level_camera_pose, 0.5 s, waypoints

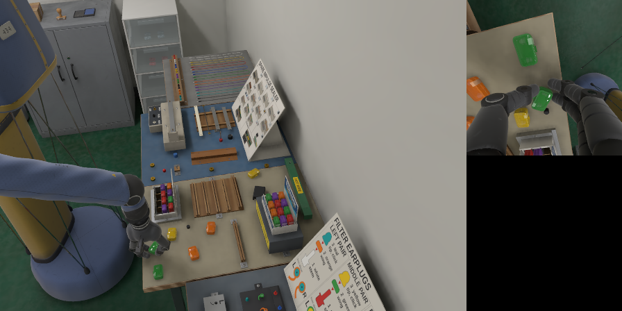R -322 1159 799, 1 100 10, -100 0 9, 18, tips 0 -20 175, 15 15 175, -15 25 178. Base. Camera 1188, -2 67 74, 100 3 0
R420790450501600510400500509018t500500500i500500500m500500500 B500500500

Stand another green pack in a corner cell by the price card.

R419784456519595525426497567006t500502500i500504502m500493498
